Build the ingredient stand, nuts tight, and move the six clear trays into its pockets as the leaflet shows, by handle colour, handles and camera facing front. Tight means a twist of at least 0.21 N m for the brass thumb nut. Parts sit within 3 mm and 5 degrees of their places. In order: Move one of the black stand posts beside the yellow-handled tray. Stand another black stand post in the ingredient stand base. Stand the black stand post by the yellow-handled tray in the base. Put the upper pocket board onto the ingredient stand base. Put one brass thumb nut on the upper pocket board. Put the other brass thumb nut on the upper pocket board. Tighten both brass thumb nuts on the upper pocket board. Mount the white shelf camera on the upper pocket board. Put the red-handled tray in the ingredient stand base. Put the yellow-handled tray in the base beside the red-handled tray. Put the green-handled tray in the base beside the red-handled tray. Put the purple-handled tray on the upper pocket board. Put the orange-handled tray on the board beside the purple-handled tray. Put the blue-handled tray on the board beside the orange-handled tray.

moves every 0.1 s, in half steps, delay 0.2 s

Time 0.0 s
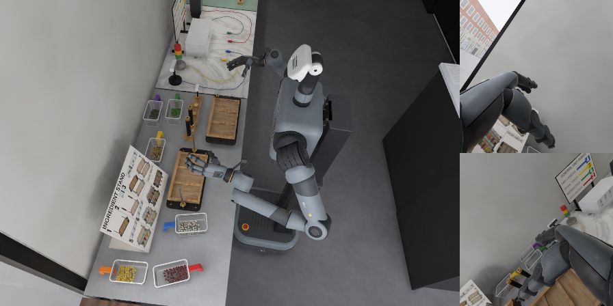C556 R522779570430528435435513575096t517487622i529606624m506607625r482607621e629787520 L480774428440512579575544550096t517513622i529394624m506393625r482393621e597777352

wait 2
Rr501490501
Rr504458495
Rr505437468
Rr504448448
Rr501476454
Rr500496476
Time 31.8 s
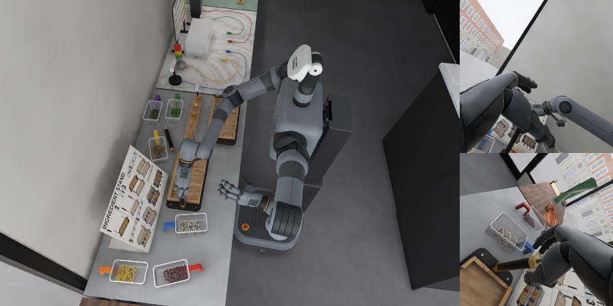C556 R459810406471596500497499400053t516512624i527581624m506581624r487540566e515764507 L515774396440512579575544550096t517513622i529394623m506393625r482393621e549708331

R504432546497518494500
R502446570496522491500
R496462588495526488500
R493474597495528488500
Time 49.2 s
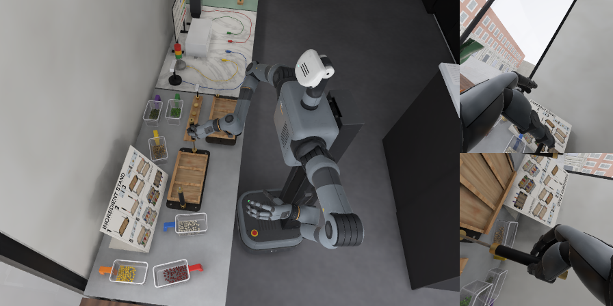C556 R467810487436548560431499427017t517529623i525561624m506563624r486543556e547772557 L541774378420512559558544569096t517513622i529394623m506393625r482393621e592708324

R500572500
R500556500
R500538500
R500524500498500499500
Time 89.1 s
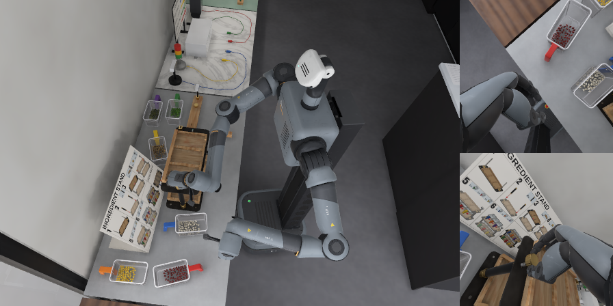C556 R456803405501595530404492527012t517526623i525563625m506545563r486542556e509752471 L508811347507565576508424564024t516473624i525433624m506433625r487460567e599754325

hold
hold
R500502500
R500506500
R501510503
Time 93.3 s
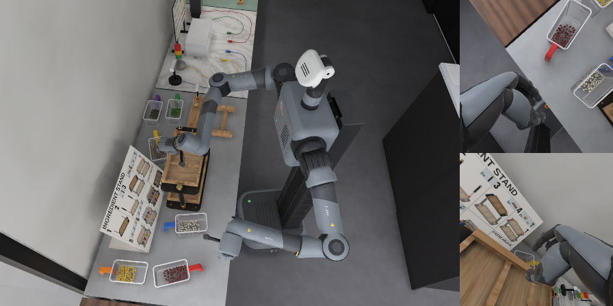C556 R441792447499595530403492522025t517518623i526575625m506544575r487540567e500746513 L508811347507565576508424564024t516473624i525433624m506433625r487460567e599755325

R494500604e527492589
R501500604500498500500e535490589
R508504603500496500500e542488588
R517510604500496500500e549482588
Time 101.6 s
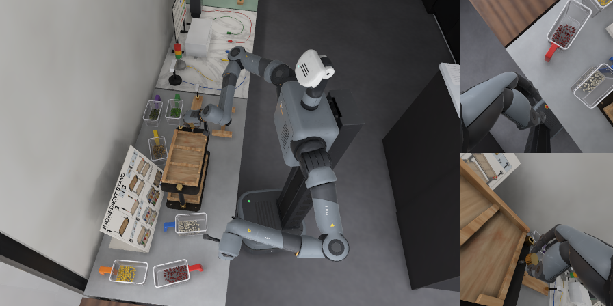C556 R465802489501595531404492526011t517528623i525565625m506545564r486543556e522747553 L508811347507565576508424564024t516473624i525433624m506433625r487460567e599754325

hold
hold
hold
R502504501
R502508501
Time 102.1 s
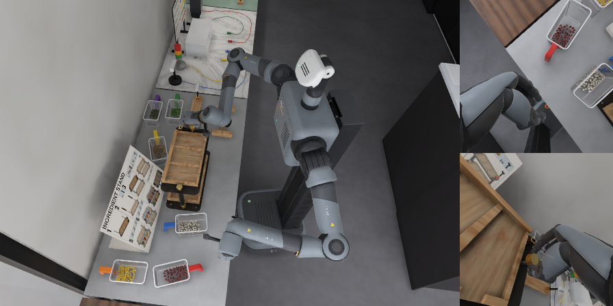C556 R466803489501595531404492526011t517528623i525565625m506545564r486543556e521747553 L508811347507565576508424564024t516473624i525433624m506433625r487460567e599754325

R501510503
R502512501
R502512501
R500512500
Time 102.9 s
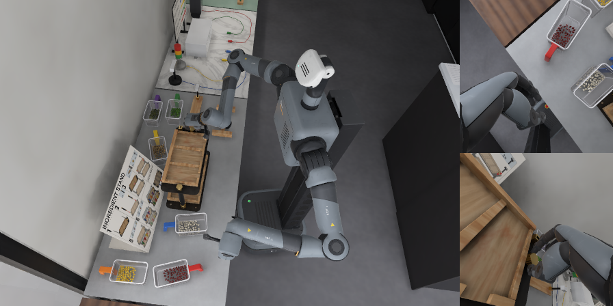C556 R466807489501595531404492526011t517528623i525565625m506545564r486543556e522749552 L508811348507565576508424564024t516473624i525433624m506433625r487460567e599754325

Rt501505499i500495499
Rt500499500i500501500
Rt500499500
Rt500498500i500501500
Rt500498500i500502500
Rt500496500i500504500
Rt500495500i500505500m500499505r500499504
Rm500500506r500498506
Rm500500506r500498508
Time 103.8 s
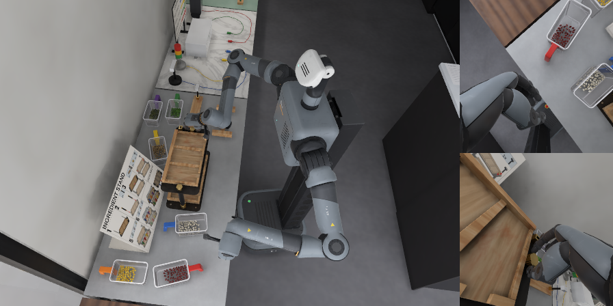C556 R466807489501595531404492526019t517522623i526570625m506545565r487542557e522749552 L508811348507565576508424564024t516473624i525433624m506433625r487460567e599754325

Ri500501500m500500506
Rm500499505r500500504
hold
Rm500500502
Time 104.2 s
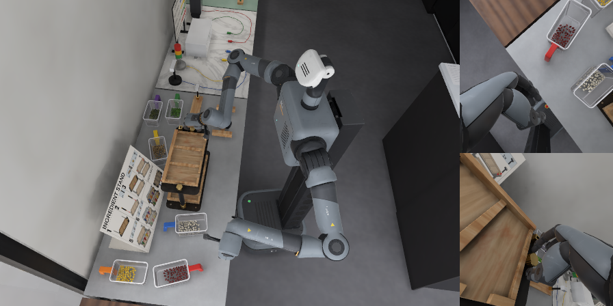C556 R466807489501595531404492526022t517520623i526573625m506544573r487540565e522749552 L508811348507565576508424564024t516473624i525433624m506433625r487460567e599754325

Rr500500501
hold
R501494498
R499482497
R500466496
R499450493
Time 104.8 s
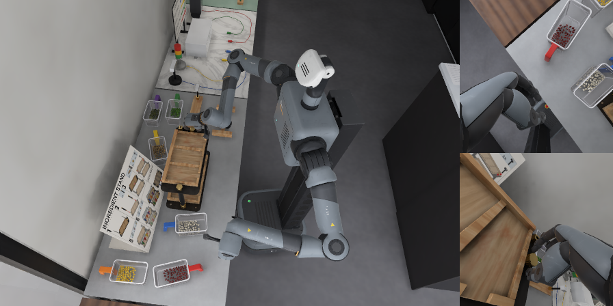C556 R466804488501595531404492526022t517520623i526573625m506544575r487540567e522748552 L508811348507565576508424564024t516473624i525433624m506433625r487460567e599754325

R499452493
R501466494
R502482497
R500494500
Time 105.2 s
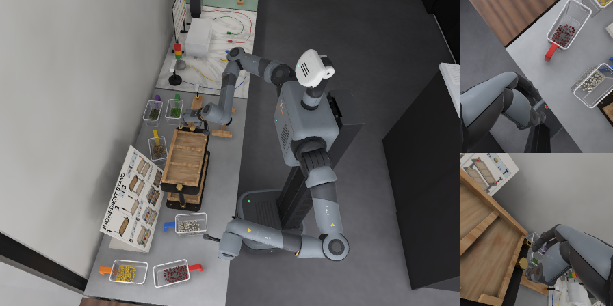C556 R466796487500595530404492526022t517520623i526573625m506544575r487540567e521746552 L508811347507565576508424564024t516473624i525433624m506433625r487460567e599754325

hold
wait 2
Rt508503501i501507501m500500503
Rt533519497i502523499m500503520r500499510
Rt550539484i505547489m500538548r500513537
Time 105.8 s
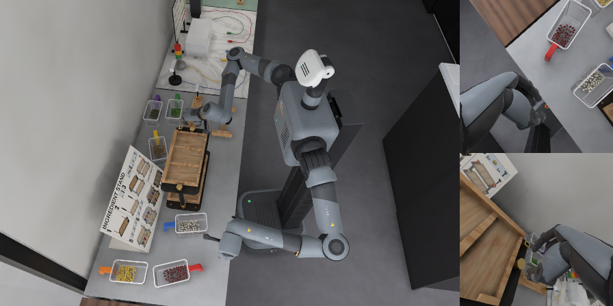C556 R466795487501595531404492526022t522521624i526577626m506544577r487540567e520745552 L508811347507565576508424564024t516473624i525433624m506433625r487460567e599754325

Rt544557466i506555477m500591536r496557551
Rt514563456i505544475m500600507r492597524
Rt490548466i503524482r492585497
Rt489523483m500524484
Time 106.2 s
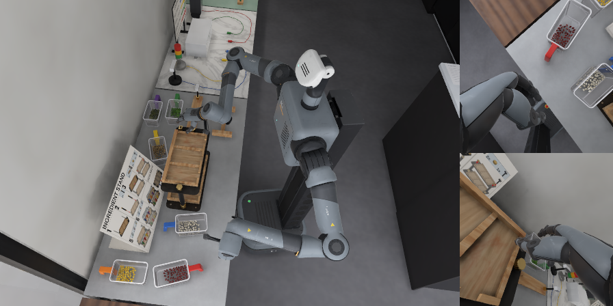C556 R466795487501595531404492526035t575576593i532632606m506624622r483592621e520745552 L508811348507565576508424564024t516473624i525433624m506433625r487460567e599754325

Rt490507496i500497504m500502498r499511492
Rt496491506i497471522m500475513r501489507
Rt490477512i493439529m500424511r505445516
Rt481463510i492420519m500404475r508411489
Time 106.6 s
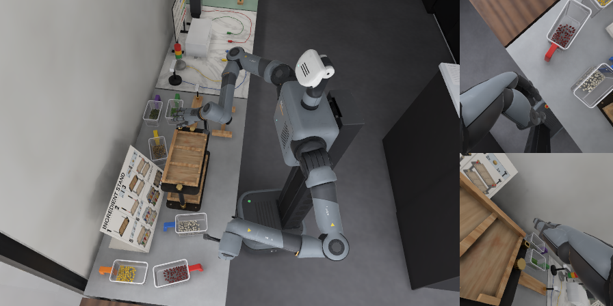C556 R466795487501595531404492526022t560599578i532634607m506641612r479635606e520745552 L508811348507565576508424564024t516473624i525433624m506433625r487460567e599754325

Rt469456500i494437503m500429454r506422457
Rt473466495m500471459r503458453
Rt482479494
Rt490492496i500502501m500499495
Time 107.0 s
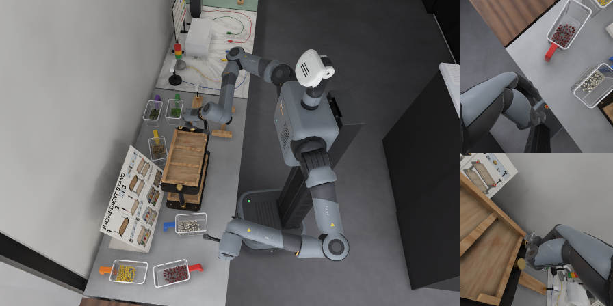C556 R466795487501595531404492526000t536554586i523545623m506545580r487541578e520745552 L508811348507565576508424564024t516473624i525433624m506433625r487460567e599754325

Rt490495496i501509503r500500494
Rt491494495 Lt508497500i501493501m500498500
Rt491495496m500500499 Lt532483496i502476501m500488503r500501510
Rt492493494i501517508 Lt548464483i505447490m500456502r500485539
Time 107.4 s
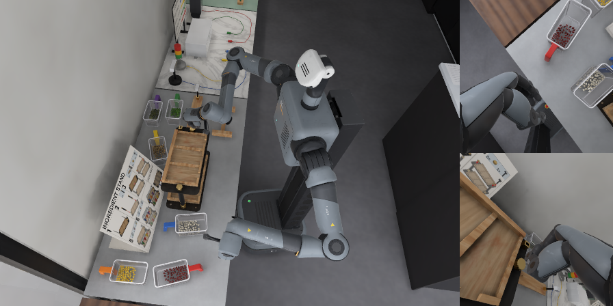C556 R466795487501595531404492526000t535549586i522532616m506544576r487540568e520745552 L508811348507565576508424564024t518473624i525432625m506433625r487460567e599754325

Rt492493496 Lt543448467i506439478m500428486r496440551
Rt493494493 Lt515442457i505452474m500432475r491399521
Rt493494495i501518508 Lt490455465
Rt494494493 Lt490478482i501491491
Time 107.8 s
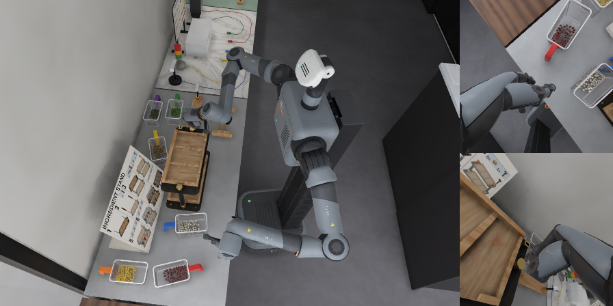C556 R466795487501595531404492526000t535548586i522531616m506544575r487540567e520745552 L508811348507565576508424564040t573422593i532368607m506364616r483405621e599754325

Rt494493495i502519509 Lt490493496i500503503m500499499r499490491
Rt495493493i502521510 Lt497508507i497529522m500525516r501513508
Rt495492494 Lt492522512i493562529m500577515r506558516
Rt495492494 Lt483536511i492583518m500599479r508591489
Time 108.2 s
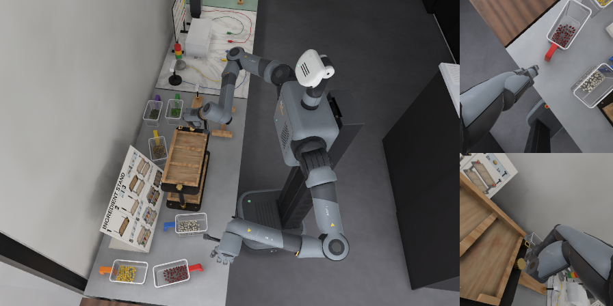C556 R466795487501595531404492526000t535547586i522531615m506544575r487540567e520745552 L508811348507565576508424564023t559401577i532367607m506356610r479363605e599754325

Lt470545501i494560505m500574456r506580457
Rt494492495 Lt472536497i497531497m500531460r503541454
Lt483521495
Lt490509496i500501499m500502493r500502493
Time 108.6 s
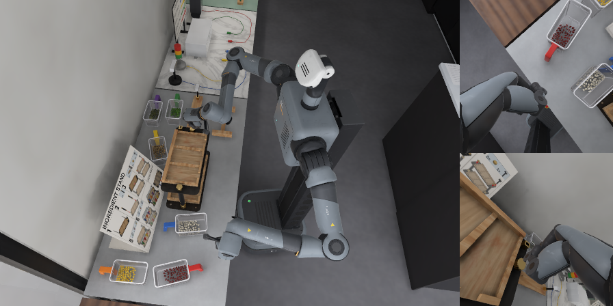C556 R466795487501595531404492526000t536546585i522530615m506544575r487540567e520745552 L508811348507565576508424564000t536445587i524452624m506455582r487459578e599754325

Lt492506495i500497501r500500494
R500496500499500502500 L495500504499502502500t491507494m500500497
R500494500495498504500 L490498510497506501500t491505493i501491504
R501494503491494508500e518486522 L480496519493512501500t491507496i501489504
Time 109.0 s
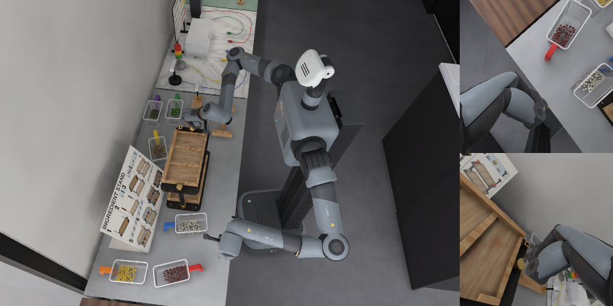C556 R466795487500595530404492526000t536546585i522530615m506544575r487540567e520745552 L508811348507565576508424565000t535451587i522465618m506456576r487460568e599755325

R500496504488488514500 L470494524487518502500t492505494i501488505
R501500507483484518500 L464492528482522504500t493506495i501488506
R501506510479484520500 L461492528481526505500t493506494i501485508
R504514509480484519500 L460490526480528507500t493507495
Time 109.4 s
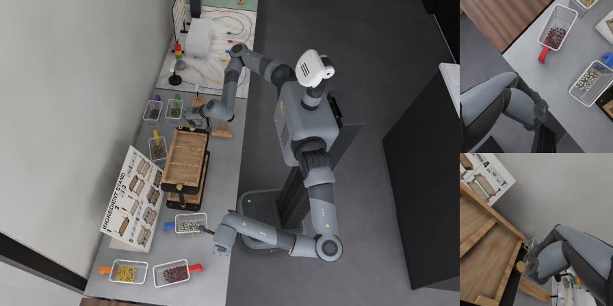C556 R465794487489597521403485520000t536546585i522530615m506544575r487540567e526742558 L502810352516572568518430569000t535453586i522469615m506456575r487460567e591754324

R507524508481486517500 L460490526480530507500t494507494i501485507
R506526506484488512500 L461490524481530510500t494507495
R505522503492492507500 L461488524481528510500t494507495i501483509
R503514502495496504500 L461484524482528511500t494507495i501483509
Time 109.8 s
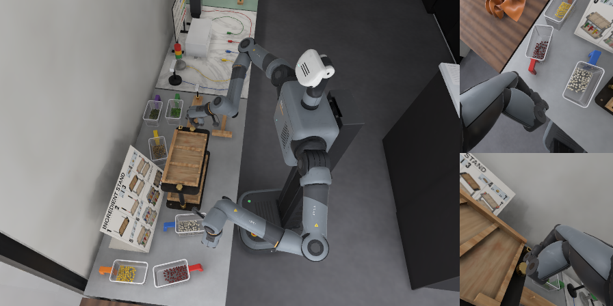C556 R466798489476597506404475512000t536546585i522530615m506544575r487540567e537740566 L494808357525582552538443573000t535455586i522472613m506456575r487460567e580755324

L460484526484530512500i501481510
L460482526483530513500
R500500500 L462480527483528513500
L463478529485528514500i501483509
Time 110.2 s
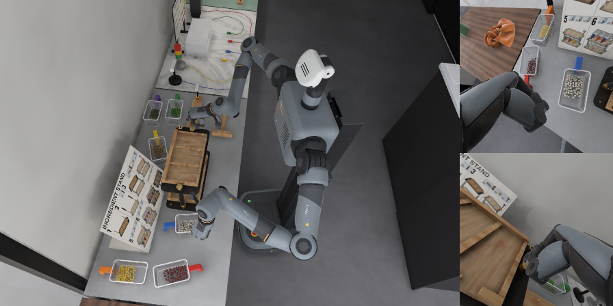C556 R466800489474596503404474511000t536546585i522530615m506544575r487540567e538741566 L485805362528590534558456569000t535455586i522472613m506456575r487460567e571755326

L462478531486530517500i501482509
L462478534486530517500
L464478535488530516500i501483509
L466480536490528517500i502481511
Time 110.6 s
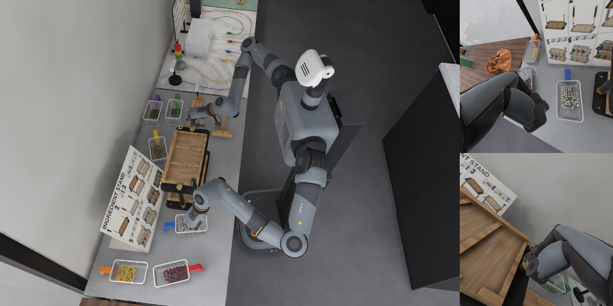C556 R466800489474596503404474511000t536546585i522530615m506544575r487540567e538741566 L477801368523596517576472558000t535455586i522472612m506456575r487460567e564756328

L466480540489528519500i501482510
L466482543491530520500t494507495i501481510
L469484547491530520500i501483509
Ri502521510 L470486552494528519500i501481510
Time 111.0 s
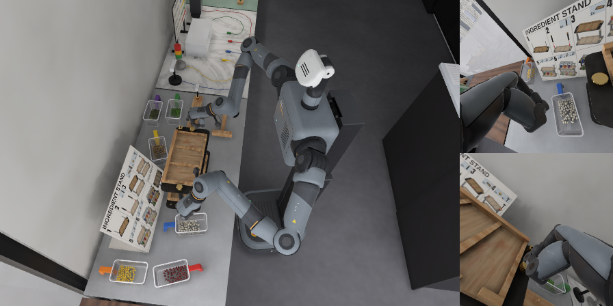C556 R466800489474596503404474511000t536546585i522530615m506544575r487540567e538741566 L468796376512599505590487541000t535455585i522472613m506456575r487460567e559757330

L473488556495528520500t495505495i501485508
Rt494493495 L475492560494530522500t498501498i500494502
L479496562497530521500t498500498i500498501
L481502565497530521500t497500498i500499500e489512512
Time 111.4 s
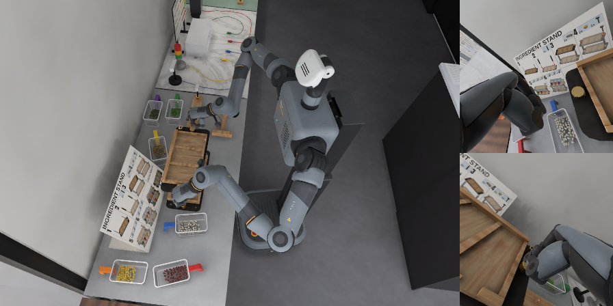C556 R466800489474596503404474511000t536546585i522531615m506544575r487540567e538741566 L462794388497600499598503520000t530459581i523454623m506456575r487460567e555759333

L484508565499528522500t497499498i500501500
L486516557501526519500t497499498i500502499
L491524543502524517500t498498499
L496522528501518514500i500502500
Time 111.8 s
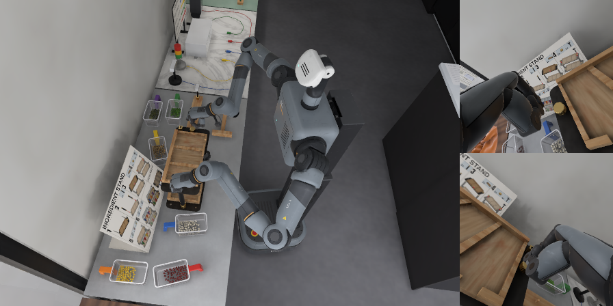C556 R466800489474596503404474511000t536546585i522531615m506544575r487540567e538741566 L457795402482598500598518498000t526459581i523453623m506456575r487460567e553763336

L499520513502512508500t499499499
L501514503501506503500t499499499
Li500499500
Li500498501
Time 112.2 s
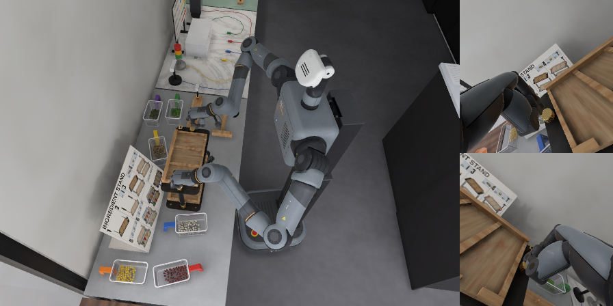C556 R466800489474596503404474511000t536546585i522531615m506544575r487540567e538741566 L457799406475597502596525489000t524457581i523454623m506456575r487460567e555765336

L500500500t499499499i500499500
R500500500 L502500501
R479514504 L521514496
R452532512 L548536488
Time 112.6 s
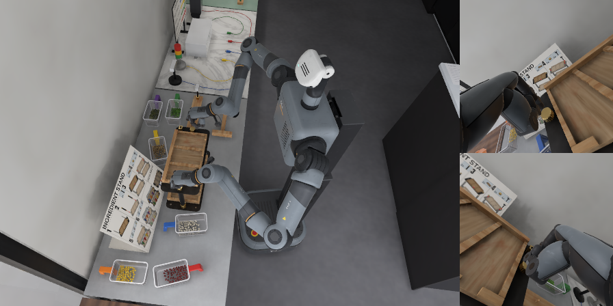C556 R466800489474596503404474511000t536546585i522531615m506544575r487540567e538741566 L457800406475597502596525489000t523456581i523454623m506456575r487460567e555765336

R466536508 L535542490i500499501
R504532500e499510497 L497536498
R525526505i502522511 L477522496
R523528516i502523510 L481510485i500501500
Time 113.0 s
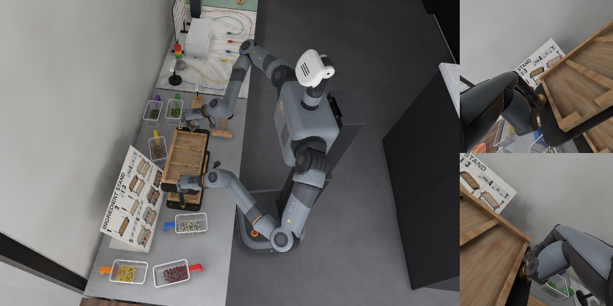C556 R460805490472596503405472511000t536545585i522531616m506544575r487540567e537743565 L462807404475597502596525489000t523456581i523453624m506456575r487460567e561768335

R517532523t497497497i502519507 L478506478i500497501
R514532524t498499498 L469504482i500496501
R518532517t497500498i501512504 L463504493500500500500
R521532512t497501498i500504502 L464502507i500497501e480498507
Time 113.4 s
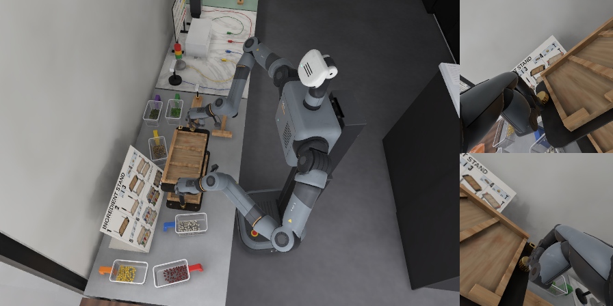C556 R466804492472596502405471511000t530541581i524551625m506544575r487540567e540740567 L459808400475597503596525489000t523458581i523456622m506456575r487460567e560767335

R520532502i500499500 L469500522i500496501e474502513
R516530493t498501498i499494498 L475500532e475506516
R509528484t498502499 L485498538i500496502
R505526475t498502499i499489497 L500498541i500496501
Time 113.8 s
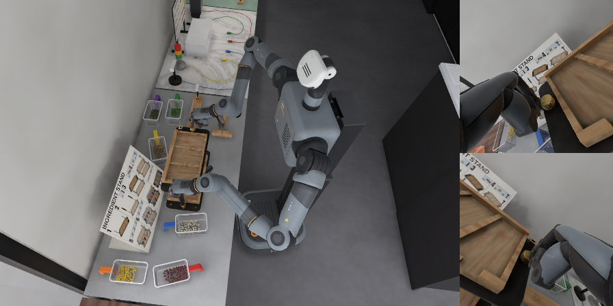C556 R469805491470595503405470511000t527541581i525561627m506544575r487540567e541741568 L453808401474597502596526489000t523457581i523453624m506456575r487460567e556767337

R515518478500500491500i499488497 L497488526i500499500
R528502484t499501499i499488496 L482474508i500502499
R507486492i499486496 L496466491i500504499
R468472505t499501500i499488496 L531460486i500504499
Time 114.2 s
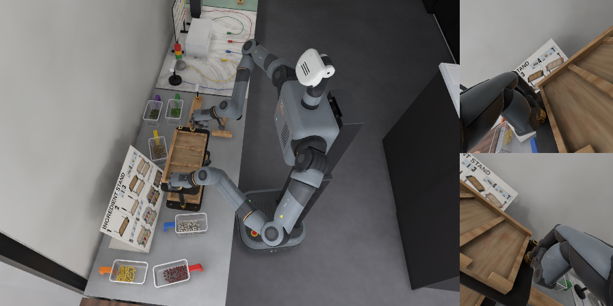C556 R472805488473596503404473512000t525543581i524550625m506544575r487540567e540744566 L451805407474597503596526488000t523456580i524450624m506456575r487460567e552768340

R442484513i500497499e485480498 L561484486
R437518517i500501500e481502489 L569518488i500501500
R464534511e491514492 L540538495
R503534502i500501500 L495538501
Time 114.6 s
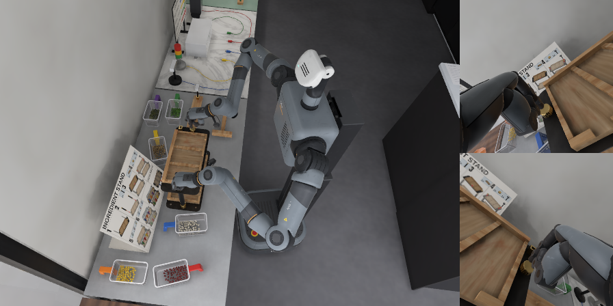C556 R460805490474597504404474512000t524543581i523547624m506544575r487540567e537742565 L463804404474597503596526489000t523456581i523453624m506456575r487460567e560766334

R520524505 L474526497
R516510516i500501501 L481508485
R519506520 L481504477i500497501
R524504514i500496499 L474504481i500496502
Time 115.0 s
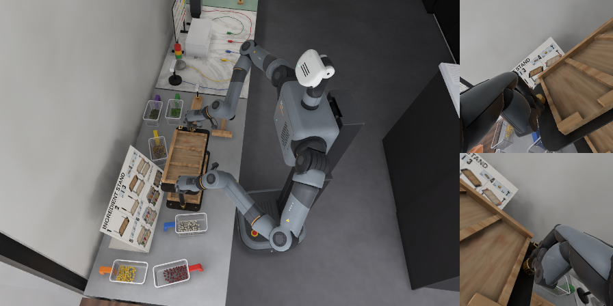C556 R463808492474596503404473512000t524544581i524552625m506544575r487540567e538743566 L460808402475597503596526488000t523458581i523458622m506456575r487460567e561768335

R526504508i499492498 L470504492t501498499
R525504496i499490497 L467502506t501498499
R527504485i499488496 L473500519i501490504
R525502473i499486496 L483500530i501489504
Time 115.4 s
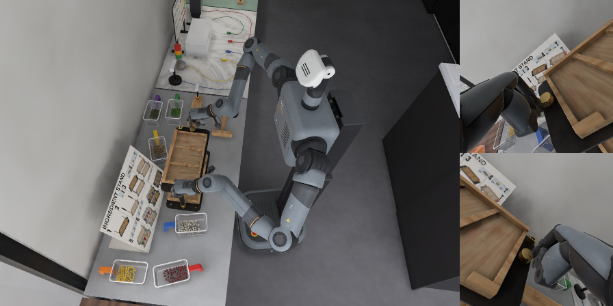C556 R467808494473596504404473512000t524544581i524556627m506544575r487540567e542741568 L455808400475597502596525489000t523457581i523459621m506456575r487460567e559767336

R518500460i499485495 L497498533i501492503
R512498451i499487495 L505498524t500499500e487506511
R512486451i499494497 L497490505i500503499e485496505
R513472468i500496498 L479478493i500505498e482490504
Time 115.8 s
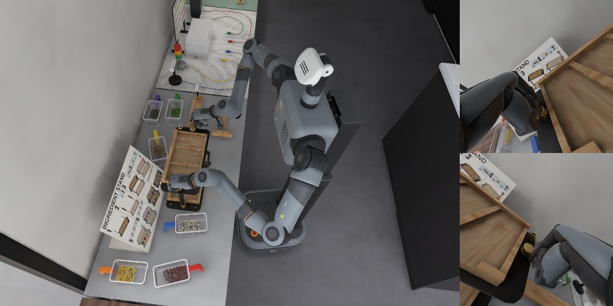C556 R471809492474597503404474513000t524543581i523544623m506544575r487540567e541745567 L453808408475597502596526488000t524456581i524447626m506456575r487460567e554769339

R494464494500498500500i500499500 L495466493500498500500e493484492
R465462517i500501500 L532460500i500502499
R447486525e488478498 L560482500500500500500i500503499
R438518520i500502501 L568518493500502500500
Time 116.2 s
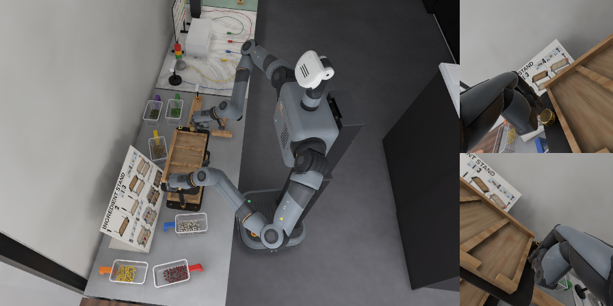C556 R468802488474597503404474511000t524543581i523545623m506544575r487540567e539742566 L454802405474597502596526490000t524456581i524453624m506456575r487460567e554766337

R462534506 L538540490
R502534497 L491540495
R520524505 L475524495i500499500
R517512519500502500500 L484508488i500501500
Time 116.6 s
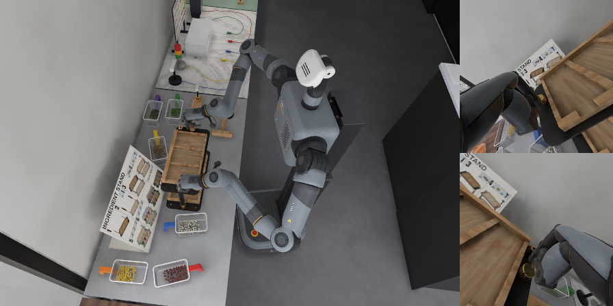C556 R461807490474597503404474511000t524544581i524548624m506544575r487540567e537744565 L462807404474597503596526489000t524456581i523455623m506456575r487460567e561768335

R518504524i500497499 L484504479i500495503
R523504516 L477504480i501493504
R524504502 L470502488
R524502491i499494498 L465502501i501492503
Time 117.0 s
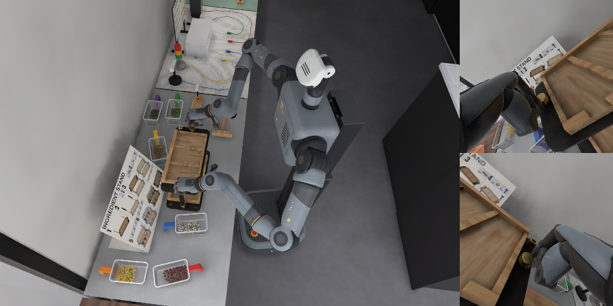C556 R465808494474596504404473512000t524544581i524552625m506544575r487540567e541742567 L459808401475597503596526488000t523458581i523461620m506456575r487460567e560767335

R523502481 L471502518i501490504
R521502471i499492497 L481502529i501489504
R516500461i499492497 L494500535i501492503
R506498453i500495498 L505498528i500497501
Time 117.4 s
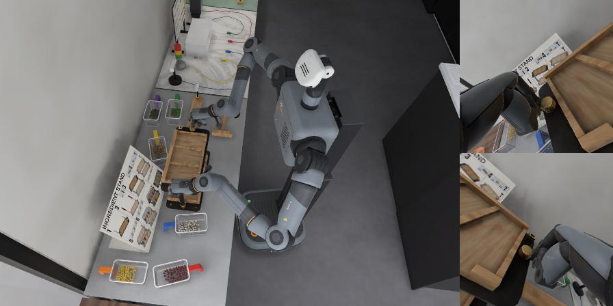C556 R469809494474596505404474513000t524544581i523547624m506544575r487540567e542742568 L453808403475597502596526488000t524456581i524450624m506456575r487460567e556768337

R506488462500496500500i500497499 L495490509i500497501
R515474478e496488500 L478478499i500503499
R498466499i500501500 L495466497
R466462515i500502501 L533460498i500504499e517476475
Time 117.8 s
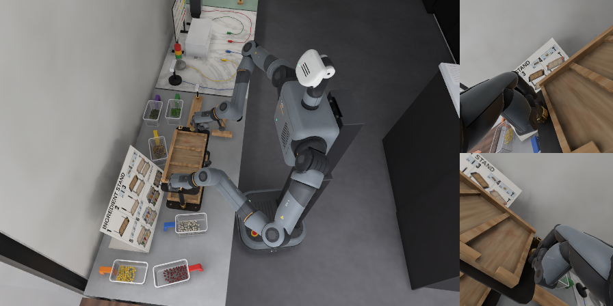C556 R472806487474596503404474511000t524543581i523544623m506544575r487540567e539745566 L451806406474597503596526489000t524456581i524447625m506456575r487460567e553768340

R442484520 L561482493i500504499e538484469
R437518515i500501501 L569518488e552500474
R463536504500502500500 L537540491i500502499
R504534498 L492538498
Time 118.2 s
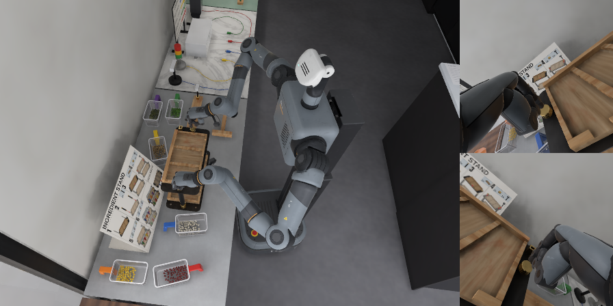C556 R460804490474597503404474511000t524544581i523547624m506544575r487540567e537742565 L463804404474597503596526489000t524456581i524453624m506456575r487460567e560766334

R521524507 L476524498
R519510520i500498500 L484508488
R518504522i500494498 L484504479
R522502515i499494498 L475504479i501492504
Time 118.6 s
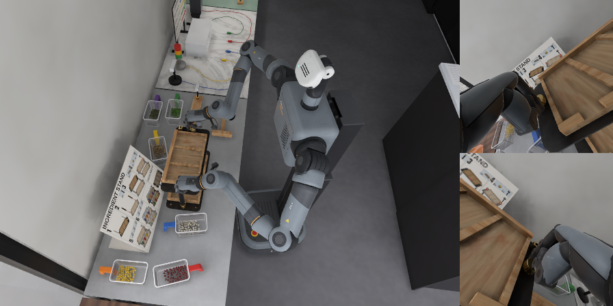C556 R463808492474596503404474512000t524544581i524552625m506544575r487540567e539744566 L460808403474597503596526488000t524456581i523460620m506456575r487460567e560767335

R524502502 L470504488i501490505
R526502492i499493498 L469504498i501487506
R524502479 L472504516
R520502470498496499500i499492497 L479502529i501490503
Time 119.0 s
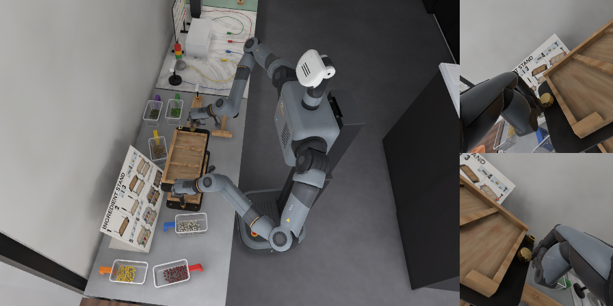C556 R468808495474596505404473513000t524544581i524551625m506544575r487540567e542742568 L456808400474597502596526489000t523457581i523457622m506456575r487460567e559767335

R510500462 L493500533
R503500458i500497499e477520484 L502500524
R505488466 L496490511
R515474481i500501500 L479476504i500499500
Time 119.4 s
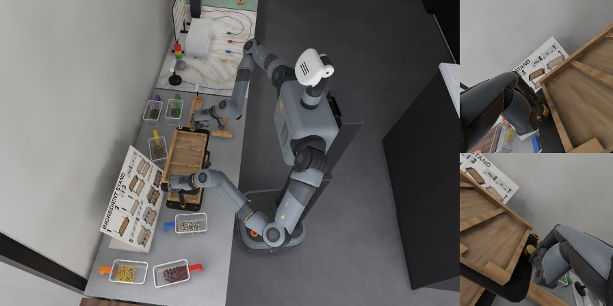C556 R470809490474597503404474512000t524543581i523542622m506544575r487540567e540745566 L453808406474597503596526488000t524456581i524449625m506456575r487460567e554769339

R500464500i500502501 L496464500i500499500e491480492
R466460515 L534460496i500501500e517476475
R464470514i500502501 L540470495i500501500
R485486503 L519488495i500502500
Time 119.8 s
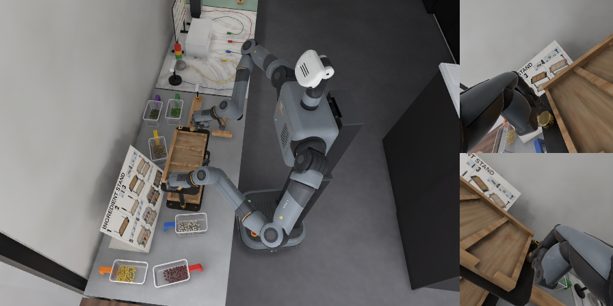C556 R468802488474597503404474511000t524543581i523547624m506544575r487540567e539742566 L454802406475597503596526489000t524456581i524451624m506456575r487460567e554766337

hold
Ri500499500
R499502502
Li500501500
